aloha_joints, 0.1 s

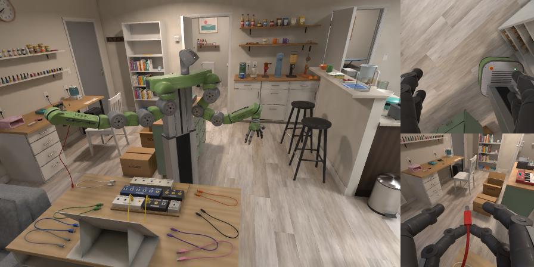R joints 94 74 15 25 -16 -146 -139, -183 -745 1304, -87 31 -38, 33 94 0, 56, tips 18 -41 147, 18 31 150, -18 10 146, -18 -8 145. L joints 34 -40 95 62 71 -160 127, 361 384 983, 0 0 -100, 0 -100 0, 126, tips 18 74 147, 18 -74 147, -18 -74 147, -18 74 147. Torso joints 736. Base. Camera 1344 -870 1775, -73 54 -43, 61 79 -4
[0.591, -0.697, 1.661, 1.079, 1.237, -2.798, 2.216, 1.00, 0.018, 0.074, 0.147, 0.018, -0.074, 0.147, -0.018, -0.074, 0.147, -0.018, 0.074, 0.147, 1.641, 1.294, 0.262, 0.431, -0.273, -2.557, -2.423, 0.45, 0.018, -0.041, 0.147, 0.018, 0.031, 0.150, -0.018, 0.010, 0.146, -0.018, -0.008, 0.145, 0.736, 0.000, 0.000, 0.000]

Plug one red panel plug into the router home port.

[0.590, -0.697, 1.661, 1.080, 1.237, -2.798, 2.217, 1.00, 0.018, 0.074, 0.147, 0.018, -0.074, 0.147, -0.018, -0.074, 0.147, -0.018, 0.074, 0.147, 1.650, 1.351, 0.246, 0.405, -0.283, -2.541, -2.448, 0.44, 0.018, -0.042, 0.147, 0.018, 0.031, 0.150, -0.018, -0.002, 0.140, -0.018, 0.004, 0.139, 0.736, 0.000, 0.000, 0.000]
